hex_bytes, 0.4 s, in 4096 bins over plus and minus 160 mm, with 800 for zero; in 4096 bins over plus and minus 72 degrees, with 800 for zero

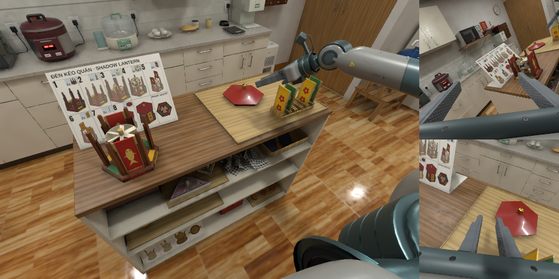R 205 369 695, -57 61 55, 69 0 72, 30. L -611 288 64, 24 7 97, 92 32 -25, 128. Base. Head -28 45. Camera 581, 0 70 71, 100 0 0

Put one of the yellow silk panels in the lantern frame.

667BE46A26F97FC8CDC47800800800800800800000800800800800800
